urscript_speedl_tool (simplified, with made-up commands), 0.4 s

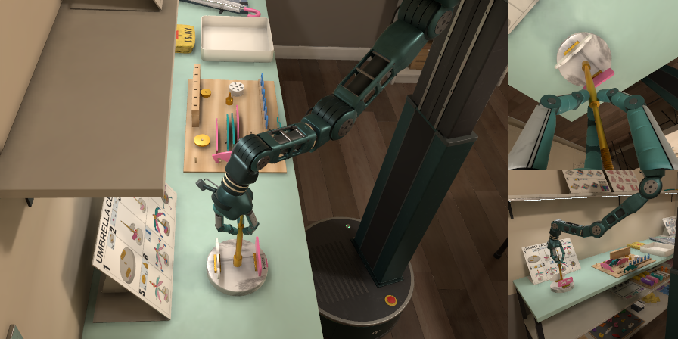R 37 988 743, 20 98 5, 86 -20 46, 15, tips 0 -15 153, 14 8 153, -14 8 152. Base. Camera 1183, 5 72 69, 100 -7 0

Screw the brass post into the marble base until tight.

speedl(in_tool([0.001, 0.002, 0.000, 0.05, -0.23, 1.09]), a=5)
rq_move(255)
set_thumb([0.000, 0.027, -0.014])
set_index([-0.029, -0.016, -0.020])
set_middle([0.032, -0.019, -0.019])
set_base([0.000, 0.000, 0.000])
